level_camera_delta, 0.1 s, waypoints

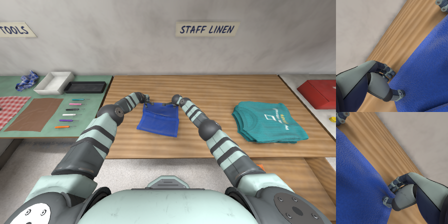R 52 705 553, 0 100 0, 9 0 100, 22, tips 13 24 103, 17 56 104, 3 61 104, -11 59 102. L -162 704 572, 0 100 0, -9 0 -100, 43, tips 12 -10 104, 17 -65 105, 3 -66 105, -11 -65 102. Base. Head 0 55. Camera 1518, 0 82 57, 100 0 0

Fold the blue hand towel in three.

R500503501500500500499t500500501i500499500m500498500r500496500 L500504501500500500484t501486499i500506499m500504499r500504500 B500500500 E500499
